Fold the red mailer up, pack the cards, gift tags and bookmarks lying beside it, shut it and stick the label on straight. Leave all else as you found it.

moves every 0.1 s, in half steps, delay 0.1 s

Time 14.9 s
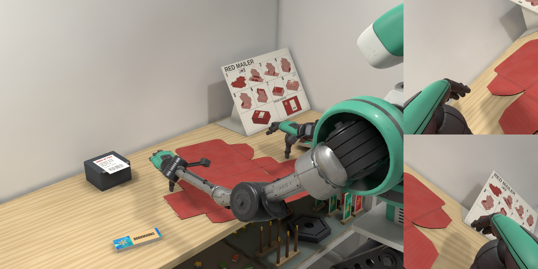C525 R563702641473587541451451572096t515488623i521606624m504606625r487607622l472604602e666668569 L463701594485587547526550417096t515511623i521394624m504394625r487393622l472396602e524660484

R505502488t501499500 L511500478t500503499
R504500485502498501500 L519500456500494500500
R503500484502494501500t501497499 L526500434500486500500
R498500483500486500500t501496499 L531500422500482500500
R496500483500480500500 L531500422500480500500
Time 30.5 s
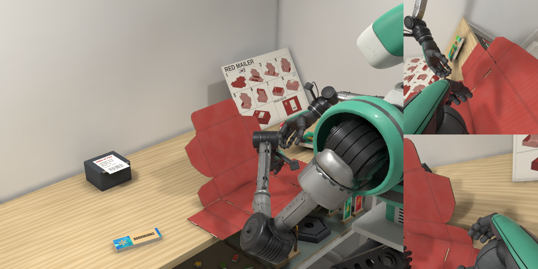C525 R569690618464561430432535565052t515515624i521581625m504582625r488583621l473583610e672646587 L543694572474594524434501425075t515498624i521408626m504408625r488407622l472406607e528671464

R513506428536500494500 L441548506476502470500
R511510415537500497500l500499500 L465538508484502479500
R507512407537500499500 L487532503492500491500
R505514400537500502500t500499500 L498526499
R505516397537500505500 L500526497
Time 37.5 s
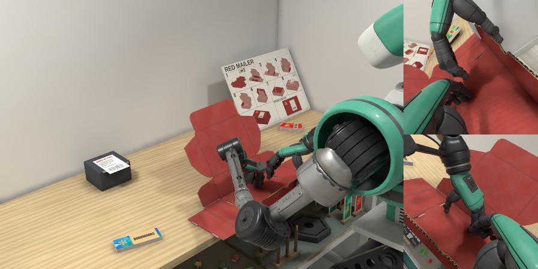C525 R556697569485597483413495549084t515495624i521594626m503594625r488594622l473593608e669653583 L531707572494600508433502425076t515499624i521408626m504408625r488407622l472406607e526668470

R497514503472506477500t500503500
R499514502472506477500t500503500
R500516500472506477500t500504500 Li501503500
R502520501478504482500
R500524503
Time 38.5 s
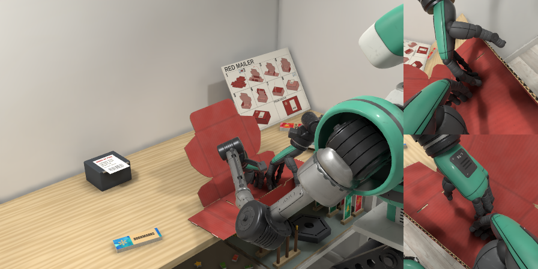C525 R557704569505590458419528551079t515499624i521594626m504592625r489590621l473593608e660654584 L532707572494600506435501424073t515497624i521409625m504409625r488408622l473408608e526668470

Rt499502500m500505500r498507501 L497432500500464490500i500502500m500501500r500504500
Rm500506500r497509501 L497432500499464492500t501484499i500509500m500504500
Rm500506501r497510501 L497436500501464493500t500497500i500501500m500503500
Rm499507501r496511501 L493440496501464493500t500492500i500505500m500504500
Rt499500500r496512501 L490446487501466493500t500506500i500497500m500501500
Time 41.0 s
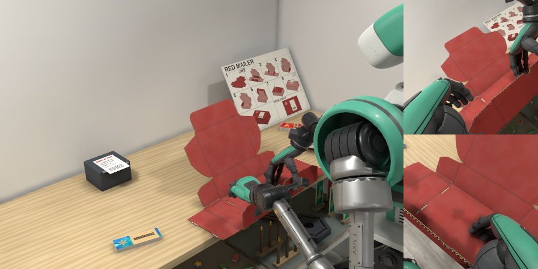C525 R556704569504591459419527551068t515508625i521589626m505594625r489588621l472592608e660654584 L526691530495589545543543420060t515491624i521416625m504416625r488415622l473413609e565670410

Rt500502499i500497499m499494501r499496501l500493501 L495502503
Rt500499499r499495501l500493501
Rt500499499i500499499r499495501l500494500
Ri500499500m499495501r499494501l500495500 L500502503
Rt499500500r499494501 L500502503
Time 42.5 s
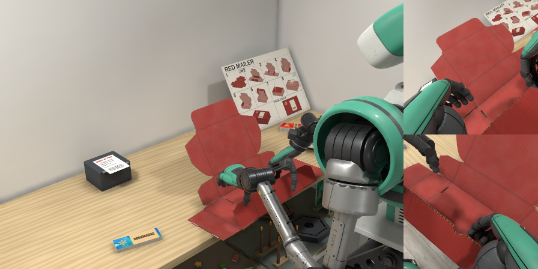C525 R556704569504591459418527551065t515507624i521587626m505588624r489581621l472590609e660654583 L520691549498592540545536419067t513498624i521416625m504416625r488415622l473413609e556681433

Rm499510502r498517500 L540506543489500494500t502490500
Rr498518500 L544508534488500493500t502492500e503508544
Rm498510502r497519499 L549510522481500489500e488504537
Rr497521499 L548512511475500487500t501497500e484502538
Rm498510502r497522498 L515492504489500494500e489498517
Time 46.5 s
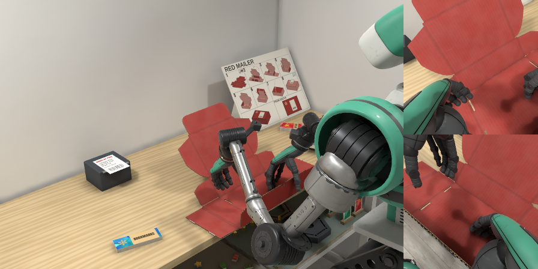C525 R557703568504591460419526552082t515498625i521594626m504596625r488596621l472595607e660654583 L520692557534594500558479421069t515495625i521411625m504411625r488410622l473412609e535676462

Rr495520497 L507494516505498507500
Rm500498500 L490452484495512488500
L482428462486518473500
Rt499501499r494519497 L495424456481516469500i500502500m500502500r500502500l499500500
Rm500501500 L498446459496512483500t500497499i500505500m500505500r500505500l499501500
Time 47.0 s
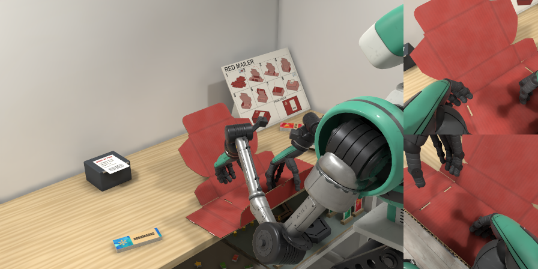C525 R557704568504592460419526552079t515500625i521594626m504594626r488595621l472595607e660654583 L522686557535594500556479420069t515495625i521411625m504411625r488410622l473412609e535675464

Rm500501500 L494476466513506503500
Rt499500500r495519497 L490500465524502515500t500496500
L487504466529500519500t500496500i500503500
Rt500499501r494519498 L484506463530500517500t499498500i500500501
Rr495518498 L482506462530500517500i500499500
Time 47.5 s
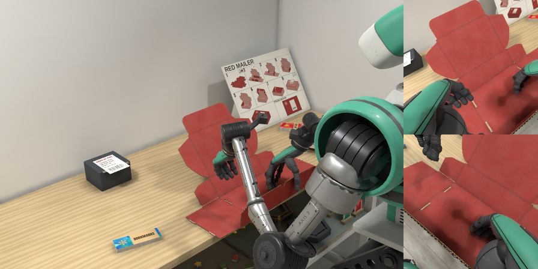C525 R557704568504592460419526552079t515500624i521594626m504595626r488595621l472595607e660654583 L521679547533594509552490415060t516491624i521416625m504416625r488415622l472413609e536677453

L482510459530500517500i500499500
Rt500501500 L479512457531502516500e562504406
L476516451533502514500
L472522446533502514500
L473534439532502511500
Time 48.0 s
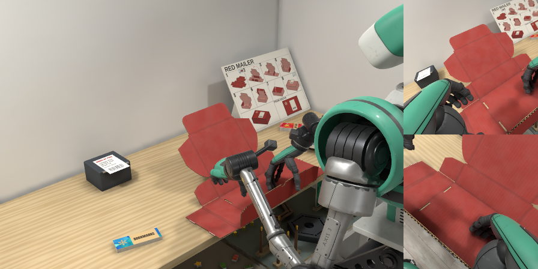C525 R557704568504592460419526552081t515499624i521594626m504595626r488595621l472595607e660654583 L516681536518592536551523417059t515490624i521416625m504416625r488415622l472413609e550678429

Rt500501500r494517498 L474544434534504510500
L475556433533506507500e552454416
L474566434533506504500e553468448
Rt500501500 L473572444533506501500e556496492
L476574460534508500500e551524532
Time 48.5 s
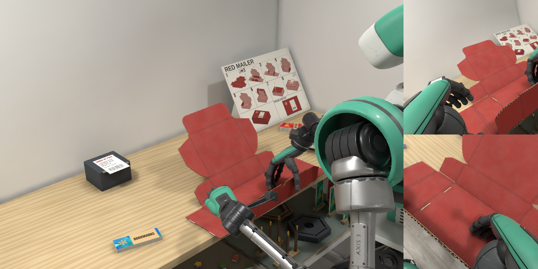C525 R557703568504592460419526552080t515499624i521594626m504595626r487595621l472595607e660654583 L511691519512578561544551426059t515490624i521416625m504416625r488415622l472413609e566669407

L483568483534512500500
Rr495517499 L487558503533514501500
L490538512524510502500
hold
Rr495517498
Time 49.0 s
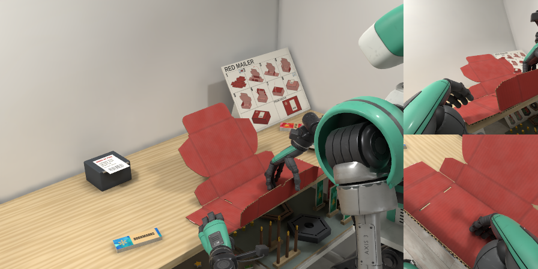C525 R557703568504592460419526552080t515499624i521594626m504595626r487594622l472595607e660654583 L507706515517558579538571440059t515490624i521416625m504416625r488415622l472413609e573677420

hold
Rr495518497
L496480505488502495500
L496450507476506491500
L500432513466506490500
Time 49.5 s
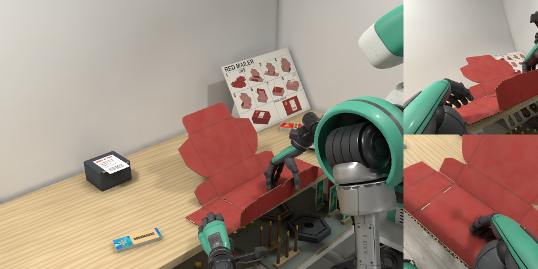C525 R557703568504592460419526552080t515499624i521594626m504595626r487594622l472595607e660654583 L507705515518560578538569438059t515490624i521416625m504416625r488415622l472413609e572676419

Rt500501501 L503432518464502491500
Rr495518497 L508438525462498492500
L513448531463496495500
L519464539465494502500
Rr495518498 L527480546466490506500e437480507
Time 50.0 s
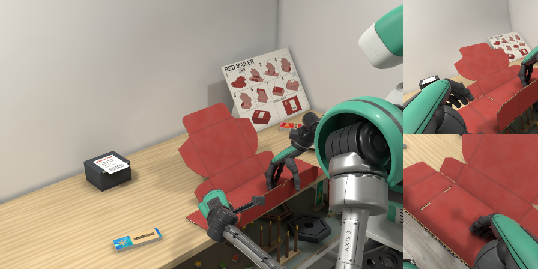C525 R557703568504592460419526552081t515499625i521594626m504595626r487595621l472595607e660654583 L510689518525579556541543420059t515490624i521416625m504416625r488415622l472413609e552662403

L536506551474484515500
L545530553482482524500
Rt501502500 L550550546497486529500
Rr495518498 L547558537507492532500
L526550534509496523500
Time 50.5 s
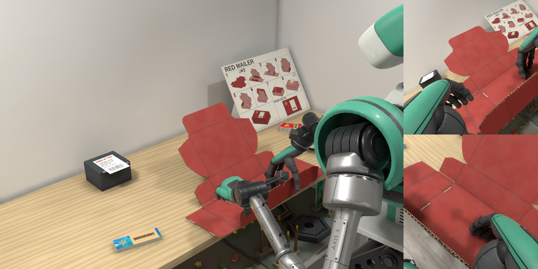C525 R557703568504592460419526552080t515499625i521594626m504595626r488595621l472595607e660654584 L520692530506591542545535418059t515490624i521416625m504416625r488415622l472413609e551668410

L493528543504498511500
Rt500500499 L468510551
L461500553497500497500
L471490554495500496500
Rt499500500 L484482557494500498500
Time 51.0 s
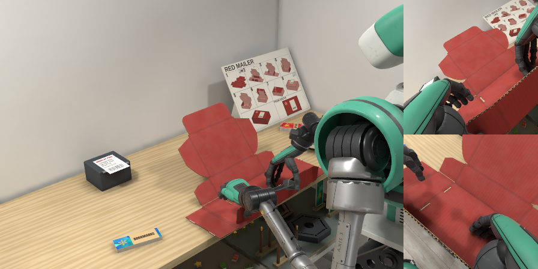C525 R557703568504592460419526552079t516500624i521594626m504595626r488594622l472595607e660654583 L519698540496590544542542420061t515492624i521416625m504416625r488415622l472413609e555675420

Rt499499501 L498480558494500498500
L508480556493498496500t501498501
L519484552493498496500t502497501
Rt500501500 L529488550493500496500
L538496542489500494500
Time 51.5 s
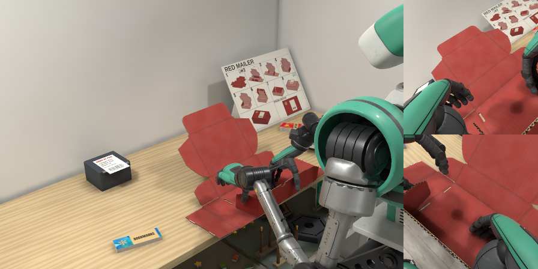C525 R557703568504592460419526552082t515498625i521594626m504595626r488594622l472595607e660654583 L520693554498592539544536418061t514492625i521416625m504416625r488415622l472413609e552681436

Rt500502500 L544504534486500491500t502498500
L549510522481500489500
Rt500502500r495519497 L549512512473500485500
L521494507487500494500
L479470503511500506500t502502500i500499500m500499500r500499500
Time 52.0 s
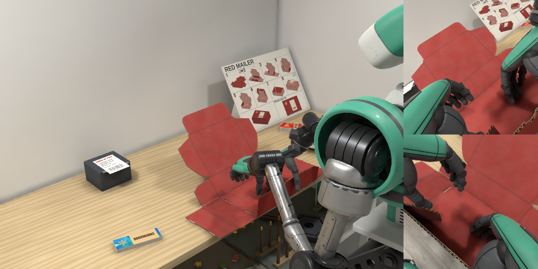C525 R557703568504592460419526552081t515499624i521594626m504595626r488594622l472595607e660654583 L532693560506597525546520413058t515489625i521416625m504416625r488415622l472413609e554683449

L458460491522500511500t501507500i500495500m500495500r500495500l501499500
L464464478518500507500t501508499
Rt499501500 L473472473509500502500t500508499
L475478474501500498500t499502500
L468490482490502490500
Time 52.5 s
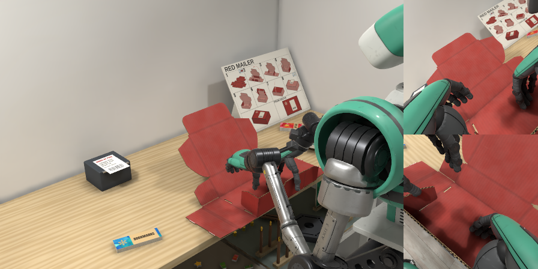C525 R557703568504592460419526552080t515500624i521594626m504595626r488595621l472595607e660654583 L526684556501593536544531416070t516496624i521411625m504411625r488411622l473412609e552682443

L462498489481504479500
L458502494475504474500
L457502496473504473500
L458500494473504473500
L458502494473504473500
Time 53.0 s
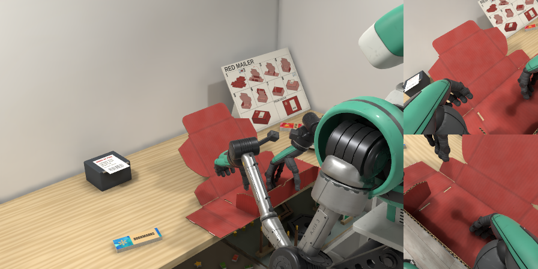C525 R557703568504592460419526552080t515500624i521594626m504595626r488595621l472595607e660654583 L519683551518596521545511411070t515496625i521411625m504411625r488410622l473412609e542679448

Rt499500501 L458502494473504473500
L460504495473504473500
L460504495473504473500
L458504494473504473500
Rt500502500 L458504494473504473500
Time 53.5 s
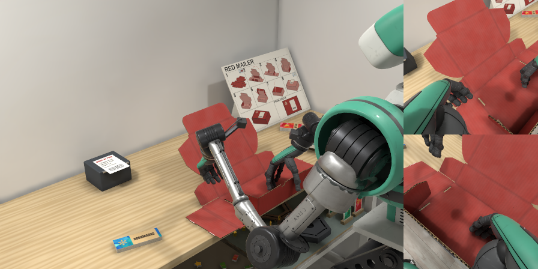C525 R557703568504592460419526552081t514498625i521594626m504595626r488595621l472595607e660654583 L510683548542591498540479411070t515496625i521411625m504411625r488410622l473412609e530673460

L460504495472504474500e459462536
L460506498474504475500e455456530
L457508498476504475500e453450526
L443518510483502483500e456444528
L422532529491500492500e464442543
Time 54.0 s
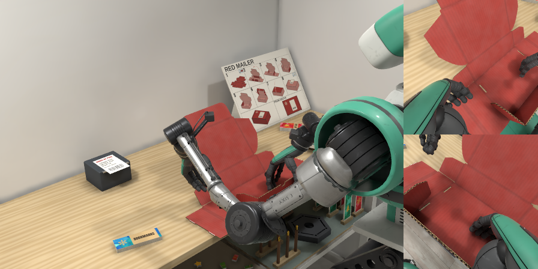C525 R557703568504592460419526552080t515499625i521594626m504595626r488595621l472595607e660654584 L502683545561575476528451418070t515496625i521411625m504411625r488410622l473412609e519662469

Rr494518498 L414540541498498499500
Rt501502499 L417540543
L431532536
L461520522
hold
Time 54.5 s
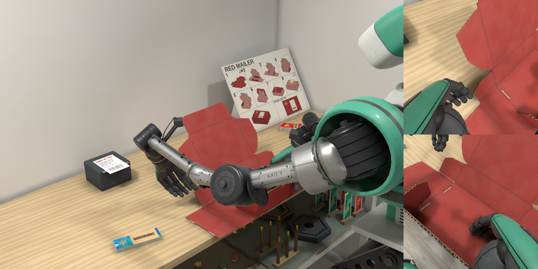C525 R557703568504592460419526552079t515501624i521594626m504595626r488594622l472595607e660654584 L483690552565571473526447419070t515496625i521411625m504411625r488410622l473412609e512646483

Rt500499500r494519497
hold
Rr494519497 L496506505
Rt499499501
L504514514
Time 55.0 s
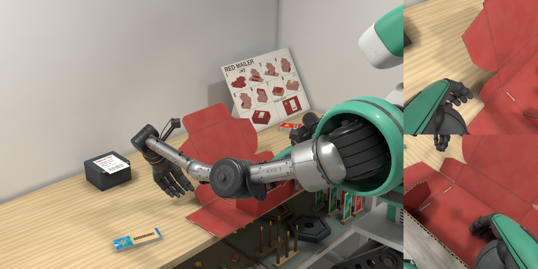C525 R557703568504592460419526552079t516500624i521594626m504595626r487594621l472595607e660654584 L481691553564572474527447419070t515496625i521411625m504411625r488410622l473412609e512644484

L511522527500500500500
L522524536
L529518537
Rt500502500r495519497 L539510519
L544504497499498502500
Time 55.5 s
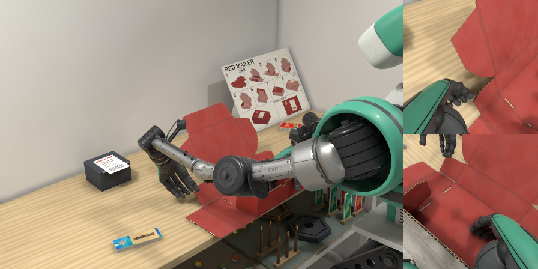C525 R557703568504592460419526552082t515498624i521594626m504595626r487595621l472595607e660654584 L486695558564573474527447419070t515496625i521411625m504411625r488410622l473412609e515645488

Rt500503500 L545494483499496504500
L547482481499494507500
L548478486498492509500
L552478491498492509500
L553480502498492509500
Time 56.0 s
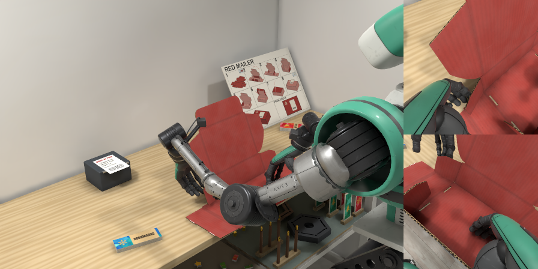C525 R557703568504592460419526552080t515500624i521594626m504595626r487595621l472595607e660654584 L499692555560576476534449421071t515496625i520410625m504411625r488410622l473412609e518659476

L553484515497492510500i501502500
Rt499501500 L551490526498492512500
L548496532500490516500i501502500
L542508534506490518500
L535520537510494519500i501501500
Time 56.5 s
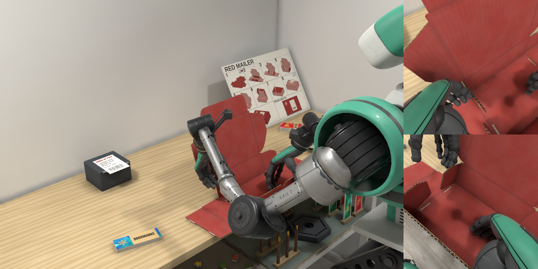C525 R557703568504592460419526552079t515500624i521594626m504595626r487595621l472595607e660654584 L512688558553583481546453425070t515496625i521411625m504411625r488410622l473412609e523664473

Rt500500501 L528528539513494521500
L526528537512490523500
L511498515505498507500i501499500
Rt500501500 L493460481496510483500
L490440455487516469500
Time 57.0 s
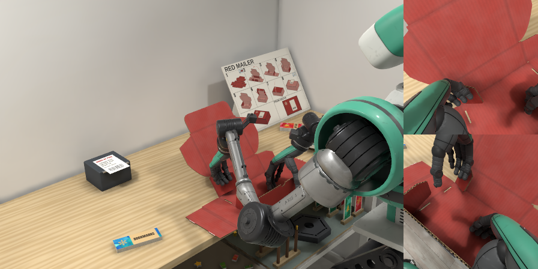C525 R557703568504592460419526552081t515498625i521594626m504595626r488595621l472595607e660654583 L520691565539591491557468425069t515496625i521412625m504411625r488410622l473412609e527668472

L506442443484514466500i500502500m500502500r500502500l499500500e471478494
Rt500502500 L511456449497510482500t500496500i499504500m500505500r500505500l499501500e479492469
L505474463516506500500e492510447
L499490470527502512500l500501500
L496494473531502516500i500502500
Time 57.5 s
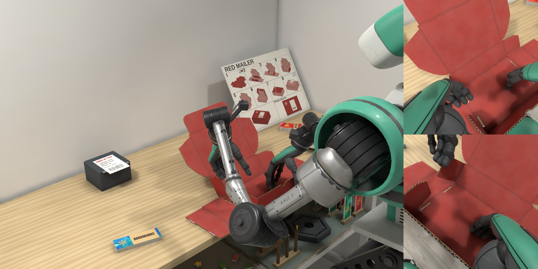C525 R557703568504592460419526552080t515499625i521594626m504595626r488595621l472595607e660654583 L522678553552584485544459420063t515493625i521415625m504415625r488414622l472413609e523666466

L496496471531502516500t500494500i500504500m500502500
Rt499501500 L494498466533502514500t500501500i500501500m499500500
L491502464533500514500t500499500i500499500
Rt499501500 L488506461533500514500m500499500
Rt500500499 L486510457533502514500
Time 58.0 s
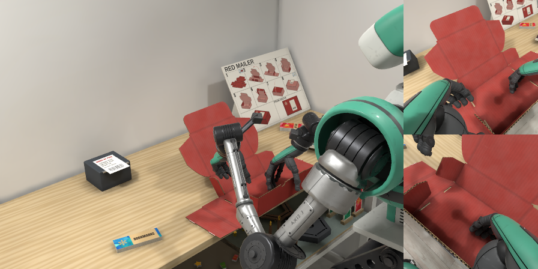C525 R557703568504592460419526552079t515500625i521594626m504595626r488595621l472595607e660654584 L521677545539591511547491412059t515491625i521417625m504416625r488415622l473413609e528671445

L486516452533502514500
Rr495518498 L482526443531502513500
L479536438532502511500
L475548436534502510500
L475560433535502511500
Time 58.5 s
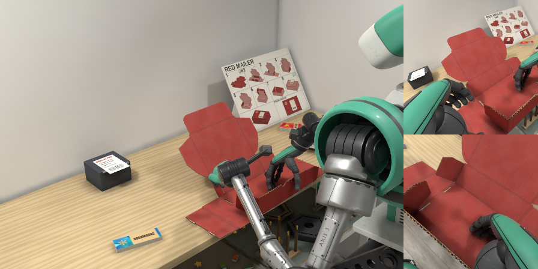C525 R557703568504592460419526552080t515500624i521594626m504595626r488595621l472595607e660654584 L517681531527588538545523414060t515491625i521416625m504416625r488415622l473413609e545671418

Rt499500501 L471572435534502510500e586480444
L467578439533502507500e578498479
L465576458535502505500e568522518
Rr495518497 L465570479536504507500
L467558502536504507500
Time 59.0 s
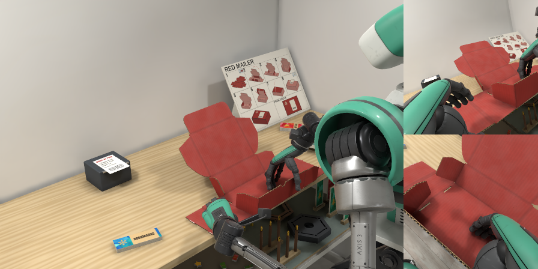C525 R557703568504592460419526552081t515498624i521594626m504595626r488595622l472595607e660654584 L510697515521574563541552425060t515491625i521416625m504416625r488415622l473413609e566670408

L472546515535504505500
L482528516523502504500
Rt500502501 L491512511
L496504505502500501500
hold
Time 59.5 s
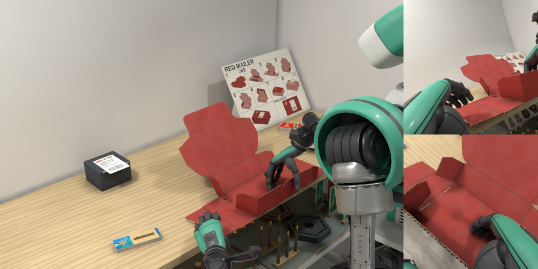C525 R557703568504592460419526552081t514498624i521594626m504595626r488595621l472595607e660654583 L505706517519558579536571440060t515491625i521416625m504416625r488415622l473413609e570678422

Rt501503500
L495502506
L486502523
L476498542
L474486544498498496500
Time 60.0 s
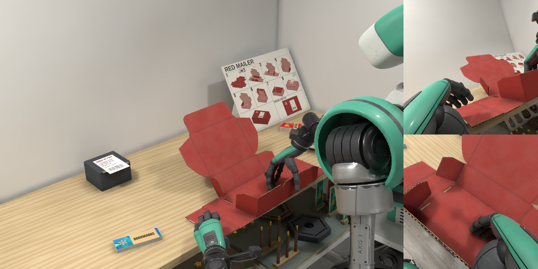C525 R557703568504592460419526552079t515500625i521594626m504595626r488595621l472595607e660654583 L504706518519558579536571440060t515491625i521416625m504416625r488415622l473413609e569678423

Rr494518498 L482470532498494490500t500502500i500498500m500498500r500498500l500498500
L489456517497488487500t499504500i500497500m500497500r500497500l500497500
L495448509497484485500i500497500
Rt500500499 L495450512495482478500e498484465
L495458519493482471500t500502499i500497500m500497500r500497500l500499499e482480459
